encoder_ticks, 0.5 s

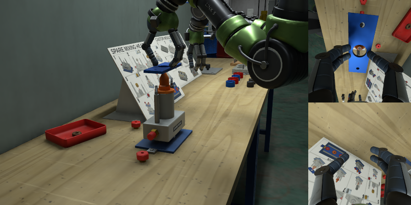R joints -9 18 96 -25 -82 -144, 615 -184 173, 0 0 -100, -86 52 0, 51, tips 0 -35 146, 12 33 147, -12 33 147. L joints -12 3 128 -18 -95 -158, 484 174 241, -1 0 -100, 95 31 -1, 37, tips 0 26 143, 12 -28 146, -12 -29 146. Torso joints 719. Base. Camera -89 862 365, 64 -72 -26, -75 -66 -3
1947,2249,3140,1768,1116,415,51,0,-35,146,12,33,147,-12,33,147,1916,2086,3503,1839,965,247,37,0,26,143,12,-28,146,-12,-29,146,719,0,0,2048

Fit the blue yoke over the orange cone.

1947,2249,3140,1768,1116,415,51,0,-35,146,12,34,147,-12,33,147,1920,2081,3489,1846,975,252,22,0,-3,130,12,-3,138,-12,-3,137,719,0,0,2048
